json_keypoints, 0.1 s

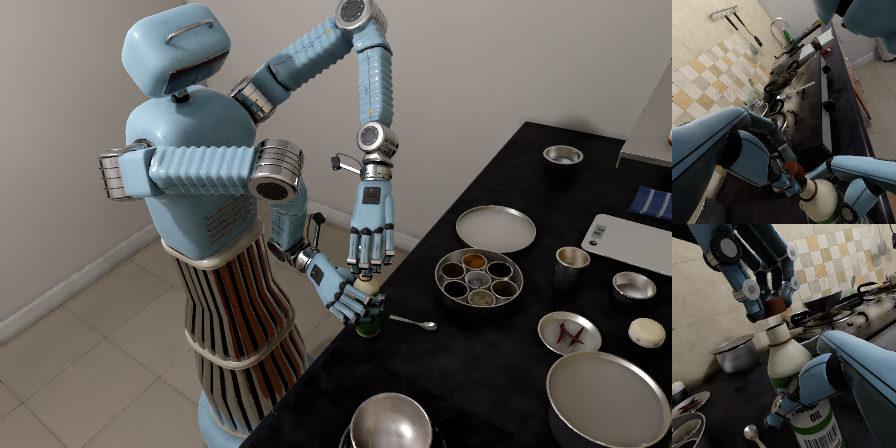R 486 34 940, 62 61 -49, 74 -66 11, 32, tips 17 61 129, 25 107 126, 6 112 129, -11 122 122, -28 120 106. L 479 15 1053, 0 0 -100, -44 90 0, 20, tips 17 -72 128, 26 -110 127, 7 -108 127, -11 -103 122, -27 -105 106. Camera 935 -594 1730, -52 61 -60, 80 59 -10
{"right": {"points": [411.2, -38.5, 999.1, 466.6, 51.8, 936.9, 505.1, 17.2, 942.7], "thumb": [16.5, 60.8, 128.5], "index": [24.9, 106.7, 125.9], "middle": [6.1, 112.1, 128.5], "ring": [-11.3, 121.5, 122.4], "little": [-27.5, 120.2, 105.9]}, "left": {"points": [479.2, 15.0, 1173.3, 470.4, 32.9, 1053.2, 488.0, -3.1, 1053.3], "thumb": [16.6, -72.0, 128.1], "index": [26.0, -109.6, 127.4], "middle": [6.7, -107.5, 127.2], "ring": [-11.0, -102.8, 122.3], "little": [-27.2, -105.5, 106.2]}}

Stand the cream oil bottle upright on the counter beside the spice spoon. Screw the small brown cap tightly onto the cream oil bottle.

{"right": {"points": [410.9, -38.6, 995.6, 471.1, 46.5, 933.4, 498.3, 22.2, 937.1], "thumb": [17.4, 85.8, 123.6], "index": [23.2, 92.3, 124.7], "middle": [5.5, 96.9, 123.5], "ring": [-11.2, 116.9, 121.6], "little": [-26.9, 116.7, 106.1]}, "left": {"points": [479.6, 14.7, 1173.1, 473.6, 25.9, 1053.2, 484.5, 3.4, 1053.1], "thumb": [19.6, -88.0, 123.1], "index": [23.0, -94.6, 124.4], "middle": [6.7, -101.5, 126.1], "ring": [-11.1, -103.0, 122.3], "little": [-27.1, -105.3, 106.1]}}
